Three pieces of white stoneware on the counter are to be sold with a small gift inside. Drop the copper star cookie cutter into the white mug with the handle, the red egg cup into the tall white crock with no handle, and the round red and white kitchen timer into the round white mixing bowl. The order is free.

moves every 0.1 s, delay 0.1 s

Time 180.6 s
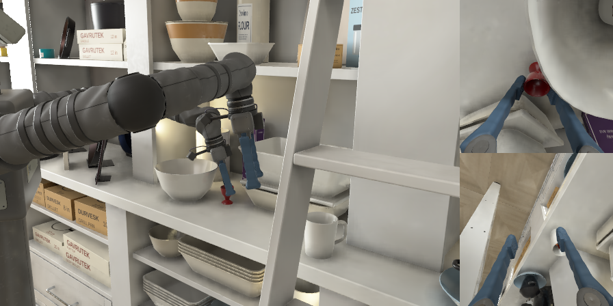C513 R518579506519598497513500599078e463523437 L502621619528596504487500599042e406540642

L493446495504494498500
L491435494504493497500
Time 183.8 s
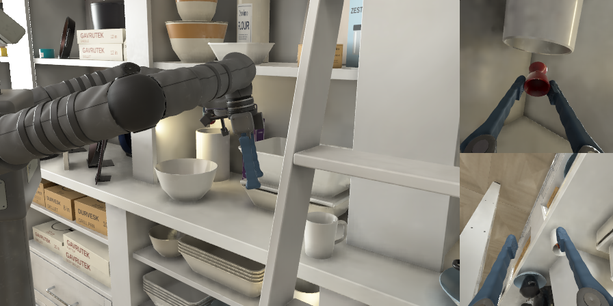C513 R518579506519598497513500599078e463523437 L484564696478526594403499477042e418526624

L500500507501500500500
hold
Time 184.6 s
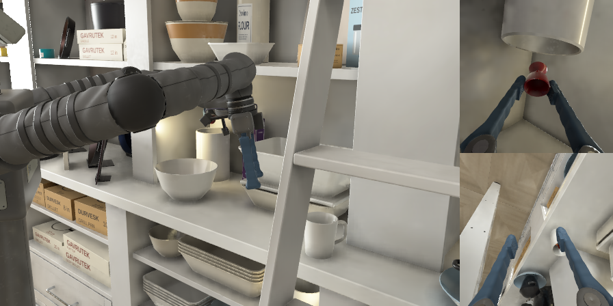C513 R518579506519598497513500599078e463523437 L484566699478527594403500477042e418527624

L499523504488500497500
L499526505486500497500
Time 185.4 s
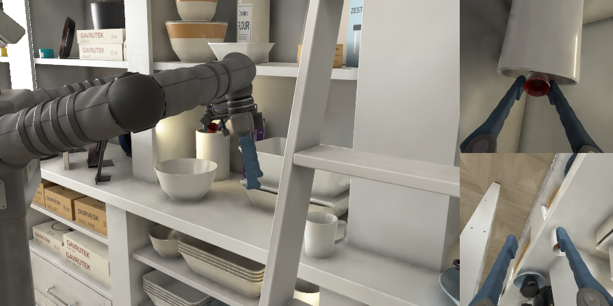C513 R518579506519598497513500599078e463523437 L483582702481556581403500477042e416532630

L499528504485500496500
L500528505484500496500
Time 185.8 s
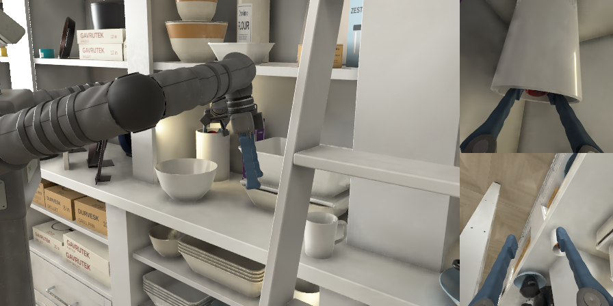C513 R518579506519598497513500599078e463523437 L483592703484571569403500477042e415537632

L499526504485500496500
L499525504487500496500
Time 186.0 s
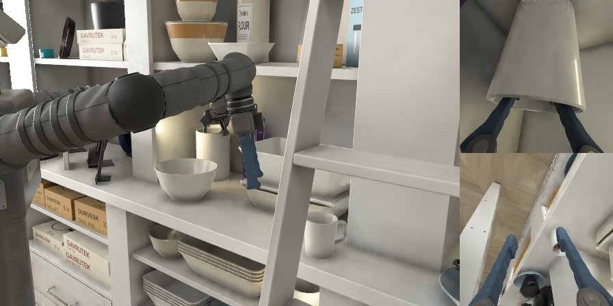C513 R518579506519598497513500599078e463523437 L483596704485577562403500477042e415540632

L499520503489500497500
L500515502492501498512
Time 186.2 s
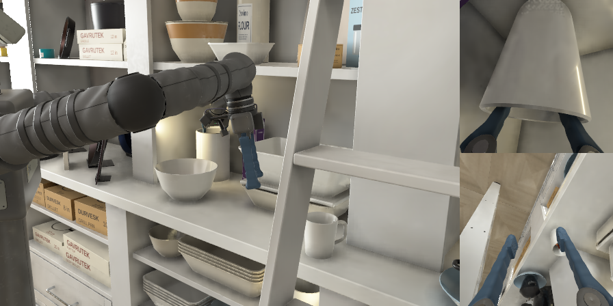C513 R518579506519598497513500599078e463523437 L483599704486580558403500477042e416542632

hold
hold
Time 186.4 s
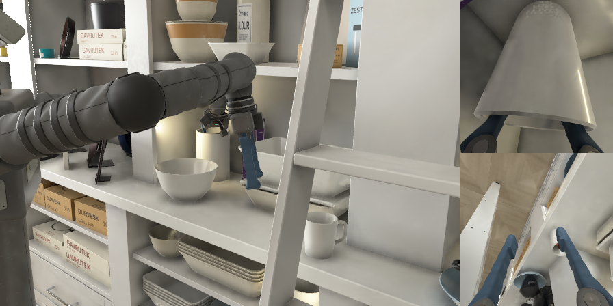C513 R518579506519598497513500599078e463523437 L483601704488583554403500477042e417545630

L500502501499500500500
hold
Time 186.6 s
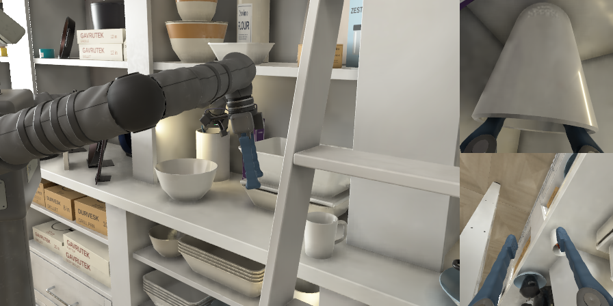C513 R518579506519598497513500599078e463523437 L483602705488584554403500478054e417545630

hold
hold
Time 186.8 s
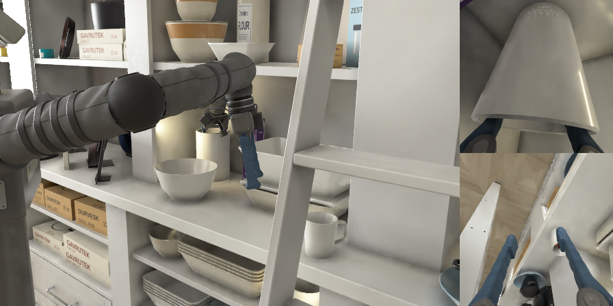C513 R518579506519598497513500599078e463523437 L483602705488584553403500477054e418546629

hold
hold
L501497499502500500500
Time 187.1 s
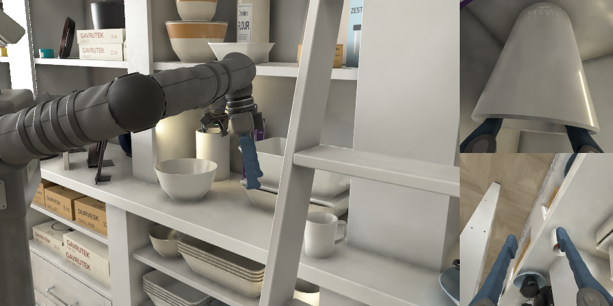C513 R518579506519598497513500599078e463523437 L483602705488584553403500477054e418546628

L501493498505500501500
L501486498510500502500
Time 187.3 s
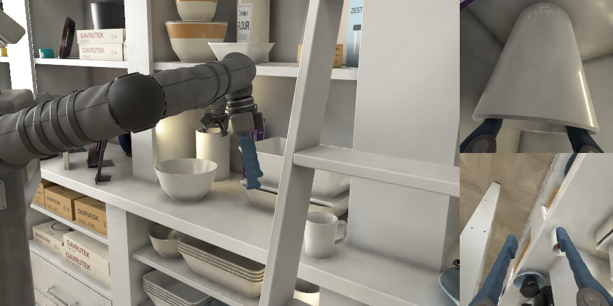C513 R518579506519598497513500599078e463523437 L483601704487583555403500477054e417545630

L500480497514500503500
L500474496518500504500
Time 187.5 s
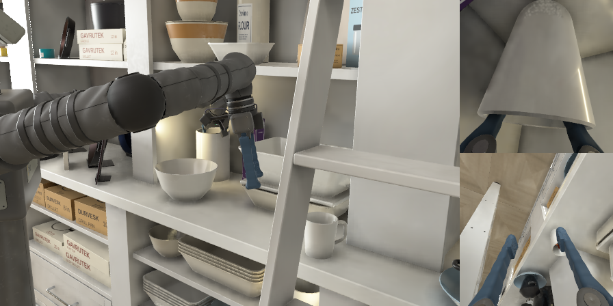C513 R518579506519598497513500599078e463523437 L483598704486578560403500477054e416542632

L500469494521500505500
L501466494523500505500
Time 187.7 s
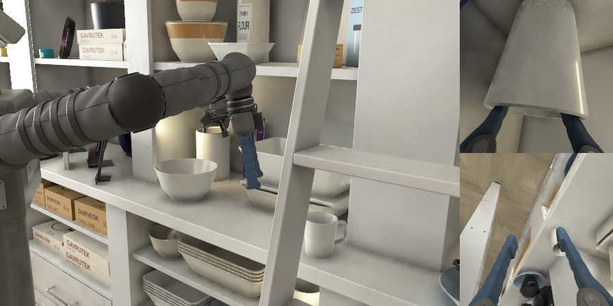C513 R518579506519598497513500599078e463523437 L483594703484571569403500478054e415538632

L502465493523500506500e504487492
L502465493524499506500
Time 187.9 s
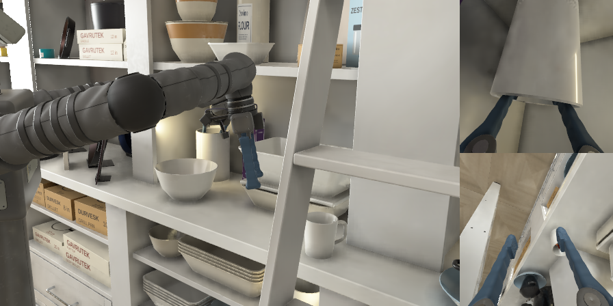C513 R518579506519598497513500599078e463523437 L483590703483564575403500478054e415536632

L502464492524499506500
L502463487524500506500
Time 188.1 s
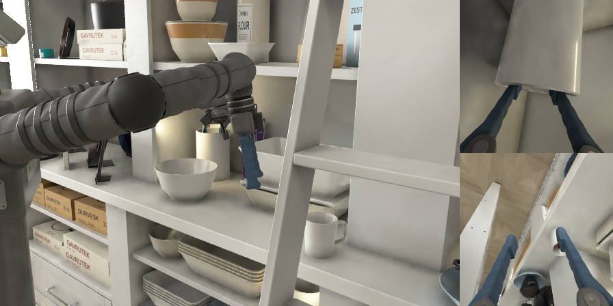C513 R518579506519598497513500599078e463523437 L484583701480550584403500477054e416534629

L502463479523501505500
L503471463515503504500
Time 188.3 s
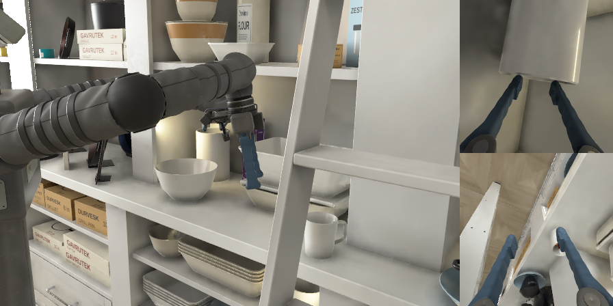C513 R518579506519598497513500599078e463523437 L484578700480541589403500478054e417533628

L503480448507504502500
L500488437498504500500
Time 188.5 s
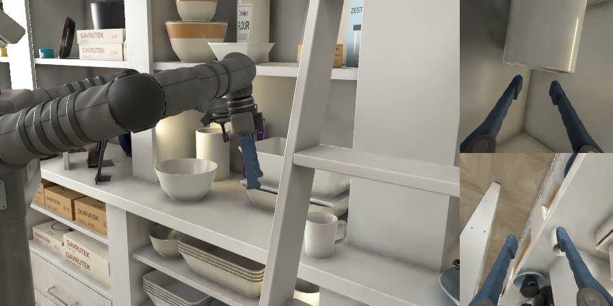C513 R518579506519598497513500599078e463523437 L485573691481533593402500480054e417527625

L496492432493505499500
L492493430489505499500
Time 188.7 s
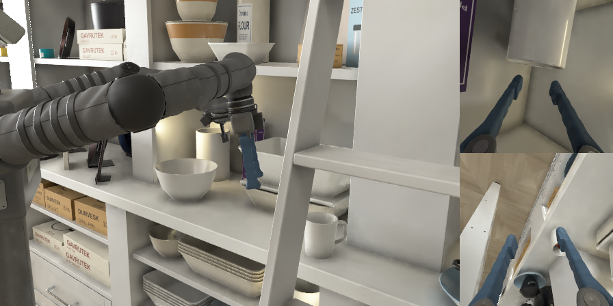C513 R518579506519598497513500599078e463523437 L485572684483534593402500482054e417524624

L489492430488504499500e487466496
L487490430488504499500
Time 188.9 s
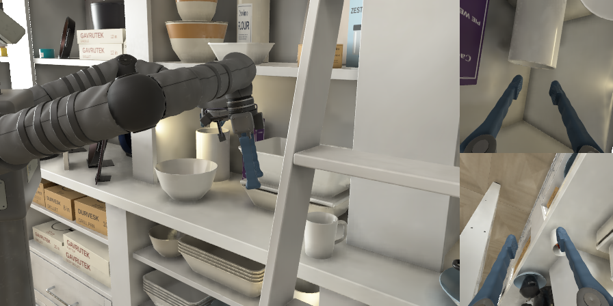C513 R518579506519598497513500599078e463523437 L483570670488540591401500486054e414514623

L485490431488504499500
L484489435489504499500
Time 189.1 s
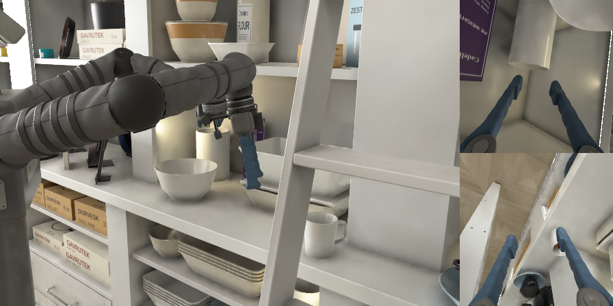C513 R518579506519598497513500599078e463523437 L481569659490546588401500489054e412510622

L485489441490503499500
L488491454492502499500
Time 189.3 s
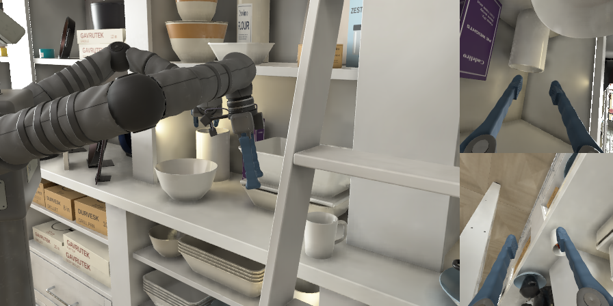C513 R518579506519598497513500599078e463523437 L478567649493550586400500491054e410505621

L491494467494502500500
L494496481
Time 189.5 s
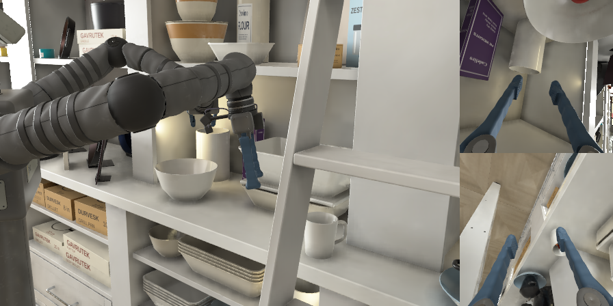C513 R518579506519598497513500599078e463523437 L477566644494553585400501493054e409504621

hold
L499499496
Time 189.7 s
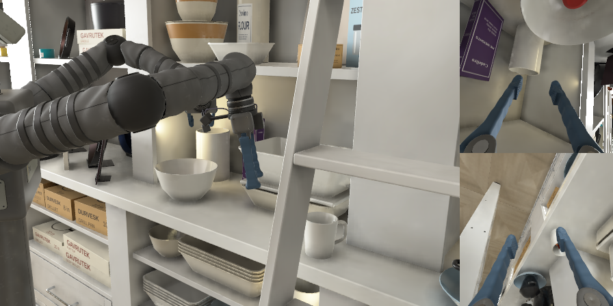C513 R518579506519598497513500599078e463523437 L476565641495554584400500493054e408502620

hold
hold
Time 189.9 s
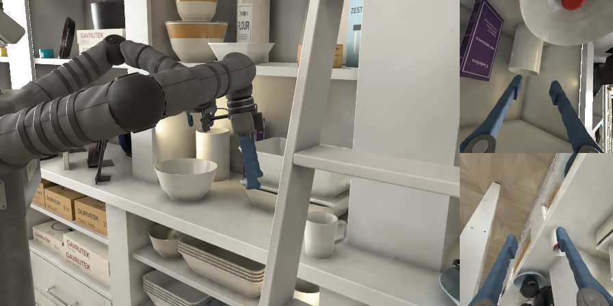C513 R518579506519598497513500599078e463523437 L476565641494554584400500493054e408502620

hold
hold
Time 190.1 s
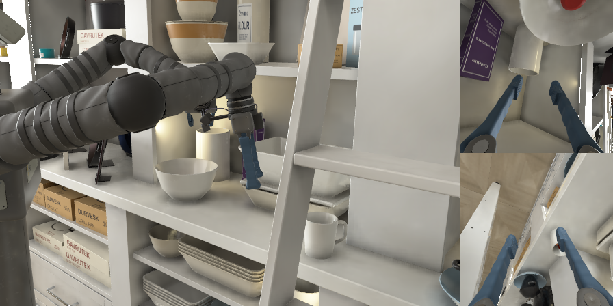C513 R518579506519598497513500599078e463523437 L476565641494555584400500493054e408502620

hold
hold
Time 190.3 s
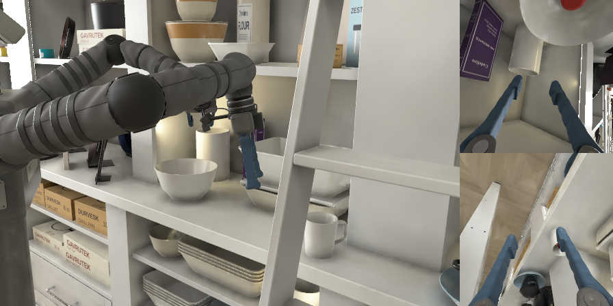C513 R518579506519598497513500599078e463523437 L476565641494555584400500493054e408502620

hold
hold
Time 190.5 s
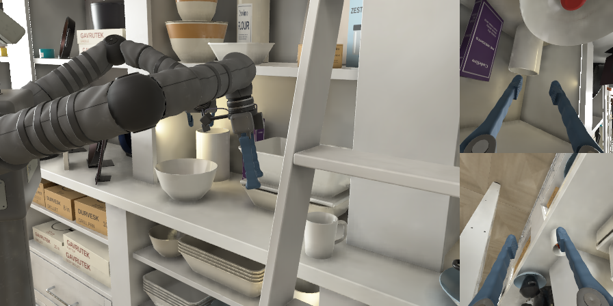C513 R518579506519598497513500599078e463523437 L476565641494555584400500493054e408502620

done
